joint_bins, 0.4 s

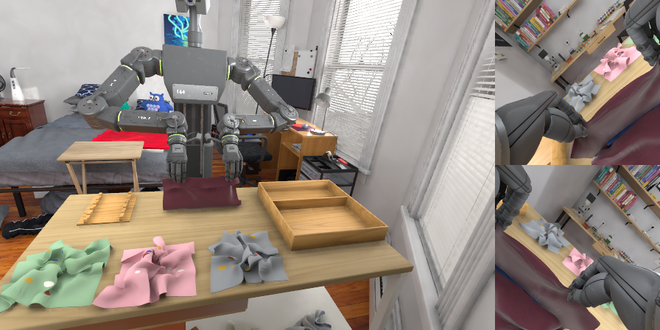R joints 47 34 -79 114 9 -81 80, 487 -67 127, 14 0 -99, 99 0 14, 0, tips 13 33 105, 18 43 106, 3 41 106, -11 38 102, -23 40 92. L joints 45 38 -76 116 9 -79 77, 487 93 128, 13 0 -99, -99 0 -13, 0, tips 13 -32 105, 18 -44 106, 4 -41 106, -11 -38 102, -23 -40 92. Torso joints 821. Base. Camera 1273 -71 499, -89 26 -37, 25 96 8

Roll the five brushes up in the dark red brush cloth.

138 130 116 129 131 129 137 0 128 128 128 128 128 128 128 128 128 128 128 128 128 128 128 128 128 128 128 128 128 128 0 128 128 128 128 128 128 128 128 128 128 128 128 128 128 128 128 128 128 128
